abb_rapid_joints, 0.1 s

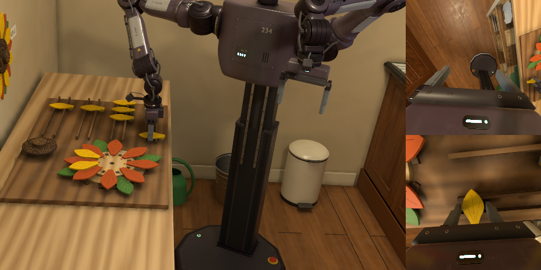R joints 63 97 -112 132 -48 -28 -2, 203 -344 47, 0 0 -100, -90 -43 0, 58. L joints -27 144 43 106 -77 45 144, 454 235 422, 0 0 -100, 0 -100 0, 110. Torso joints 860. Base. Camera 1788 412 980, -84 -29 -46, -37 92 10
T_ROB_R: MoveAbsJ [62.9,97.0,-112.1,132.2,-47.6,-28.0,-2.1], vmax, fine, tool0;
T_ROB_R: g_MoveTo 57.6;
T_ROB_L: MoveAbsJ [-26.6,143.7,42.9,105.6,-76.8,44.6,143.5], vmax, fine, tool0;
T_ROB_L: g_MoveTo 110.0;
Set_torso [859.8];
Set_base [0.0,0.0,0.0];

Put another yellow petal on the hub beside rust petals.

T_ROB_R: MoveAbsJ [62.9,96.9,-112.1,132.3,-47.8,-28.0,-1.9], vmax, fine, tool0;
T_ROB_R: g_MoveTo 39.7;
Set_base [-0.2,0.1,0.0];
